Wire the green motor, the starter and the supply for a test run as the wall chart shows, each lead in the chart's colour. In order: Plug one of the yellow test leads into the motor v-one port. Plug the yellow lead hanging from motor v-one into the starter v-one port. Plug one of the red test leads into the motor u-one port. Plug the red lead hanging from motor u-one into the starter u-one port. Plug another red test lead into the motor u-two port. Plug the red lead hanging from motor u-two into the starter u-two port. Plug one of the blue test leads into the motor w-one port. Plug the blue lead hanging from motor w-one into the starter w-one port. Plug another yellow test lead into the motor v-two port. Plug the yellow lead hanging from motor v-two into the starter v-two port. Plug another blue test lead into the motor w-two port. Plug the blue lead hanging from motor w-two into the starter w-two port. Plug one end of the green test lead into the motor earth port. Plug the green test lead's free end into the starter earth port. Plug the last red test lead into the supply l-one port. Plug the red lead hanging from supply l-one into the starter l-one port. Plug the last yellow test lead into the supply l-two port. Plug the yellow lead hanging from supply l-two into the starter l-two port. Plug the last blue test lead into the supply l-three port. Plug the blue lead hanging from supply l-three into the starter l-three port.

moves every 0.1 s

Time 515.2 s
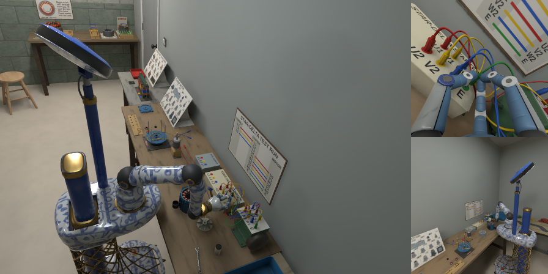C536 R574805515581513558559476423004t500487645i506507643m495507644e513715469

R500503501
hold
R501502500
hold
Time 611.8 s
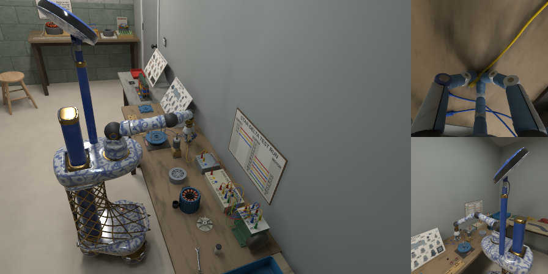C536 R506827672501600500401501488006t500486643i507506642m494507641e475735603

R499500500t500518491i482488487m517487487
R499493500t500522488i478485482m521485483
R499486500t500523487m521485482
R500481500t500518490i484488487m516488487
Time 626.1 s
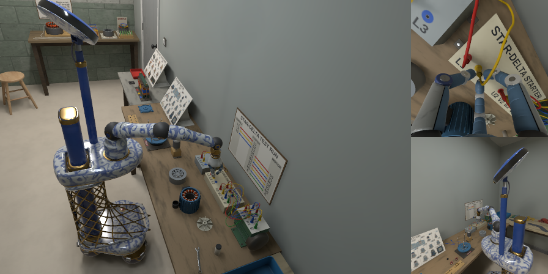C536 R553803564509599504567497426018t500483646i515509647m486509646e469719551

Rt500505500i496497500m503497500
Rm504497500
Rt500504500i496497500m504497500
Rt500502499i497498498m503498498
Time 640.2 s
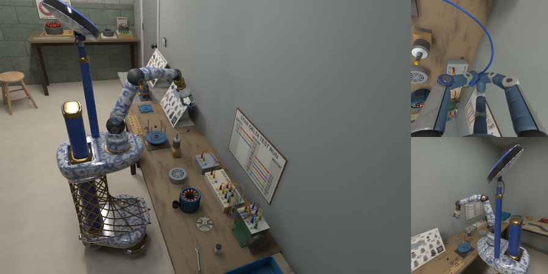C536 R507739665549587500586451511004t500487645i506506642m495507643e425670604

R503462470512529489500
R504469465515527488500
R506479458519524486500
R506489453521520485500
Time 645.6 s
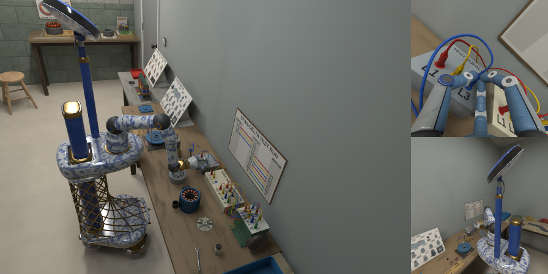C536 R540806594583520551554485417003t500488645i506506643m496507643e467715568

R495506498495500508500
R496506498496500506500t500522486i478484481m521483480
R497507499t500519488i481486485m518485484
R498506499i480486484
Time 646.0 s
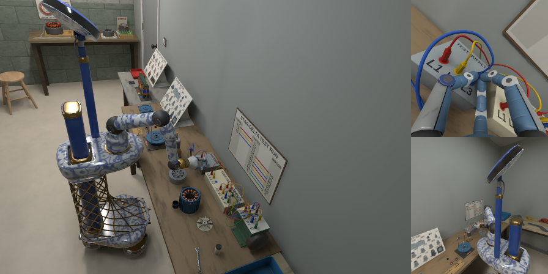C536 R539808594582528550555485418003t500489644i507506644m497507643e466712569

R499506500499500502500t500517490i480487484m516485485
R500505500t500513494i484489489m511488490
Rt500509496i488492492m506491494
Rt500505499i493495496m502493498
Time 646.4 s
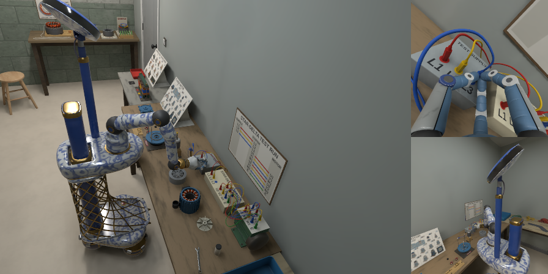C536 R539808593582529550555485418002t500491644i509506645m497506642e466711569

R500504501t500500501i497497498m497497500e495502483
Re489505466
R501502502m497498501e484508456
Rt500500499e481511454
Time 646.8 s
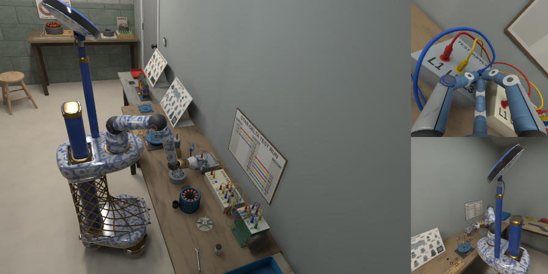C536 R539809593582529549555485418003t500490645i511507645m496505643e461713558

R501502502500499500500i495496497m499499500e479516454
R501501503e478520456
Re477524458
Rm499499500e476529460
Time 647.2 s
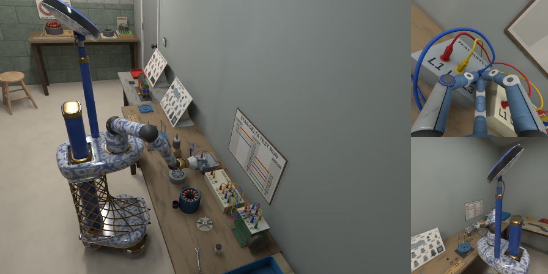C536 R539809593582530549555485418004t500490644i510507645m495506643e452720540

R501500502500498500500i497497498m500499500e476529465
R501498502i499499499m500499500e484519479
R501496503498499502500t500499500i501500500m499500500
R502495504491499511500t500498500i502501500m499501500
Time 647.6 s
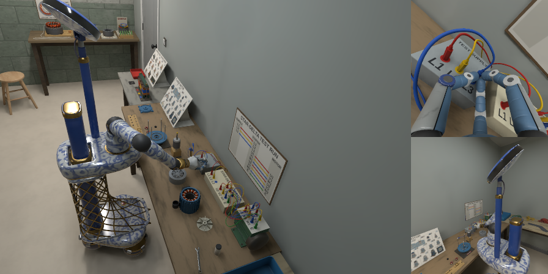C536 R539809593581530550556485418004t500490644i510507645m495506643e446726531

R502494504483498520500t500497500i503501500m499501499
R503494504480497524500i503501501m498501500
R503494504479497525500i504500501
R504493503479497526500i505499502
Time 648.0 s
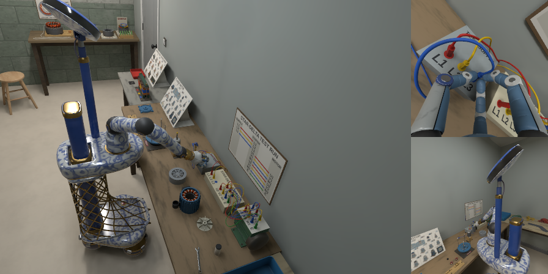C536 R539807594564565540563484424009t500487644i511510645m493507643e448707544

R504493503479497526500
R504493502479497526500
R504493503480497527500i500499500
R504493504480496527500i499500500
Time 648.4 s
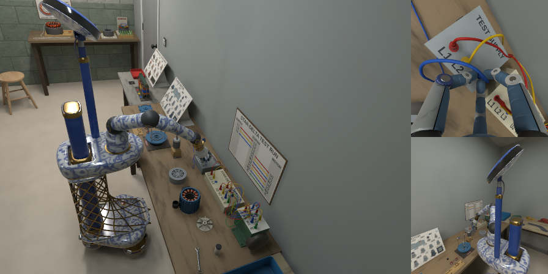C536 R540805594537590523571488431011t500487644i514508646m492508643e455704556

R504494503482496525500
R502496503489498516500t500498501i500501500m496501501
Rt500496502i501501501m494501503
Rt500496502i502501501m494501503
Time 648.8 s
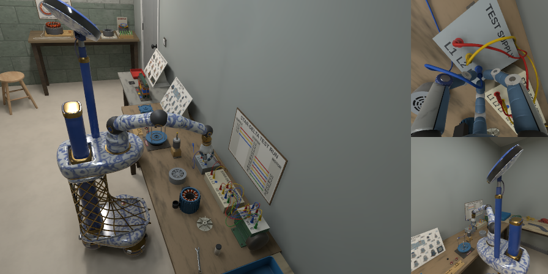C536 R540804595509599506576497435012t500486644i514509646m490508643e463709566

Rm496501502
Rt500501501i498498500m500499501
Rt500504501i496497500m502498501
hold
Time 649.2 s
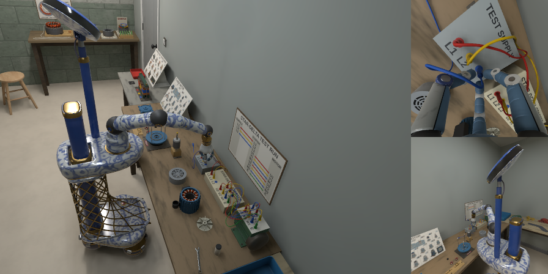C536 R540804595509599506576497435017t500484646i514508647m486508646e463709566

Rt500505500i496498500m504497500
Rt500504498i496498498m504497498
Rt500512494i485491491m515491491
Rt500503499i496497498m504498498
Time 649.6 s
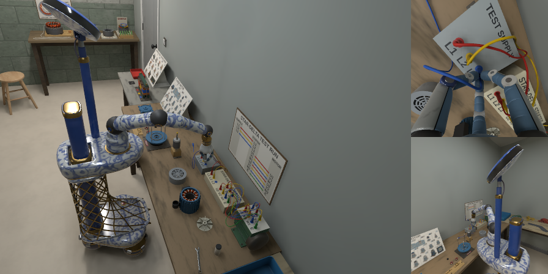C536 R540804595509599506576497435005t500490646i509506646m491505646e463709566

Rt500508496i490494494m510495494
Rt500513493i483490489m516491490
Ri484491489
R500499500t500511494i485491490m514492491
R500498500i486492491
R499498500t500510495m513493492
R499501500i487493492m512493492
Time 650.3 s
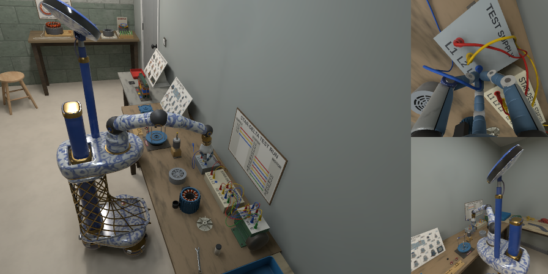C536 R540803595509599506576497435001t500491645i508504645m493504645e463709566

R499505500m512494493
R500508500t500509495
R500512500t500510494i486492491m513493492
R500515501t500511494i485491490m514492491
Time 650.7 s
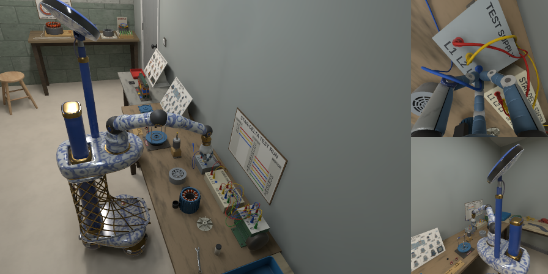C536 R540804595510599506576496435001t500492645i508504645m493503644e463709566

R499516501t500513493i483490489m516491490
Rt500514492i481490487m517491488
Rt500515491i480489486m518490487
hold
Rt500516490i479488485m519489486
R500511500i478488485m520489486
R500506500t500508495i486493491m512494492
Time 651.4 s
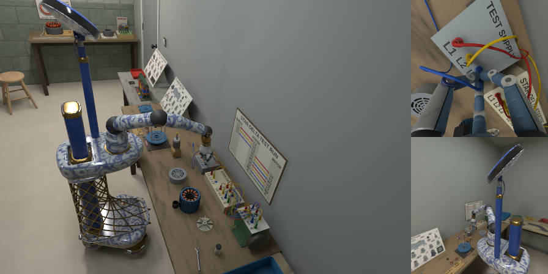C536 R540805595510599505576496435001t500492645i508504644m494504644e464710567

R500498500t500495500i501501499m497502500
R500485500t500486502i510506502m488507503e496494498
R498470501499498500500t500485502i512507502m486508503e493488498
R496457503498492500500
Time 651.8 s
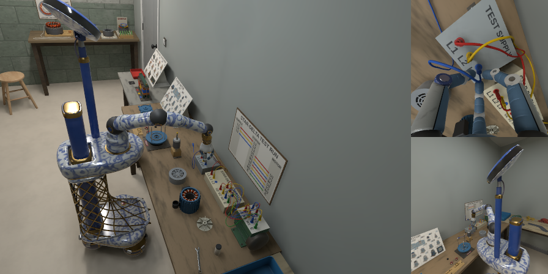C536 R540799595509599505577496436021t500480646i515509646m485509646e462707566

R495455507498485500500t500497501i505503501m495503501
R494461513497476500500i501501500m499501500
R493471518496469500500t500501500
R493479520496466500500
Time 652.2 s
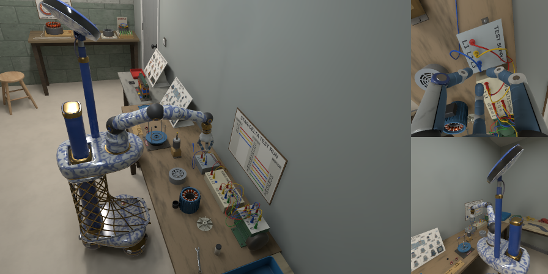C536 R537783600509600504593493464030t500477647i520511646m480511647e458700568

R492483520497466500500e500499502
R492486520497466500500e501501501
R492488520497466500500e502501503
R492489521497466500500e503500505
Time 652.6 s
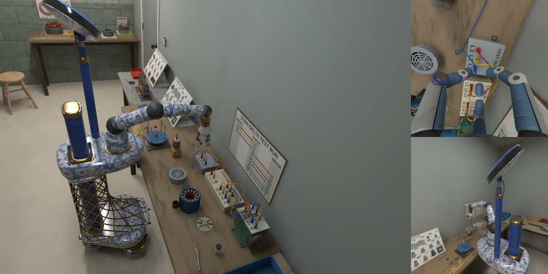C536 R534777609507600503599492513029t500477647i520511646m480511647e458699569

R492489521497466501500e503501505
R493490520497466501500e504502505
R493491521498465500500e503502506
R493493521498466500500e503503506
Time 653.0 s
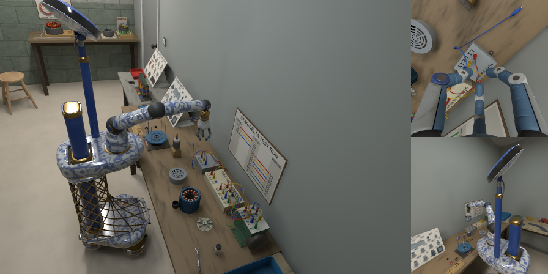C536 R531772617506600503580494560029t500477647i520511646m480511647e459700571

R492496521498466500500e505504506
R493499521498466500500e506505506
R492502521498466500500e506506506
R492505521497466500500e507508506
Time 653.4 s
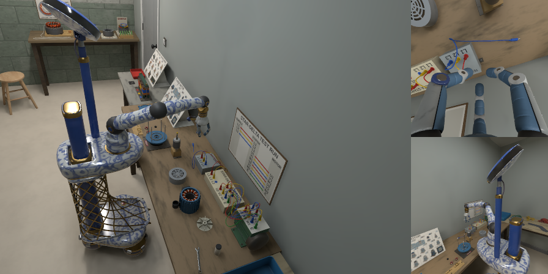C536 R528772626505600502542496591029t500477647i520511646m480511647e461702574

R493508522498466500500
R493511522498466500500
R493514521498466499500
R493516522498465499500
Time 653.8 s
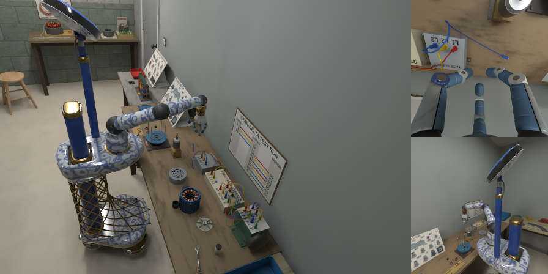C536 R525776635504600501492499600029t500477647i520511646m480511647e465706577

R493518522498466500500e510515508
R493519523498466500500e510517509
R493519522498466499500e509516509
R492519522498466499500
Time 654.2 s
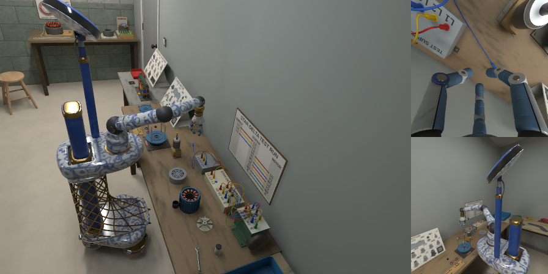C536 R522784645504600500445502584029t500477647i520511646m480511647e469712581

R492519522498466500500
R493520522498466500500
R494520522498466500500
R494520520499466500500e508518512
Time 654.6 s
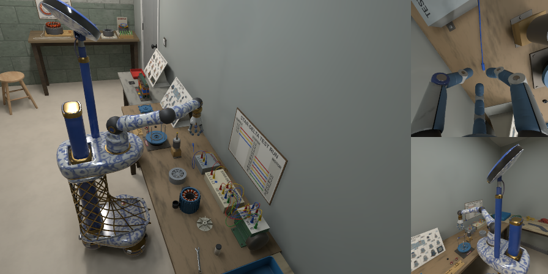C536 R519792653504600499415504552029t500477647i520511646m480511647e472718587

R494521518499466501500e508520510
R495524515499465501500e507520510
R497525512499467501500e506519509
R498522507500474502500e505518505
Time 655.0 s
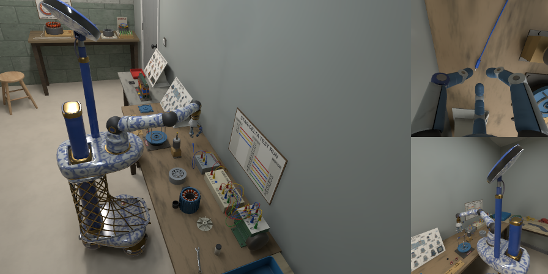C536 R517803661502600499400502499029t500477647i520511646m480511647e475726592

R499517502500482502500
R500510500500490501500
R500503500
hold
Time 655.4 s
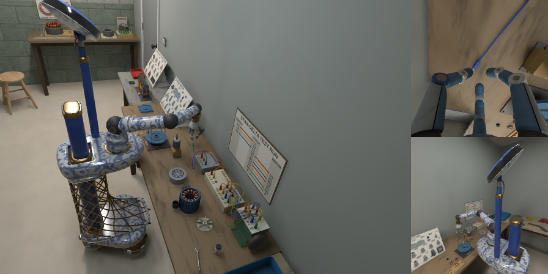C536 R517808661500600500402500481029t500477647i520511646m480511647e476730593

hold
R500510501501500500500
R500521501501499500500
R500526501
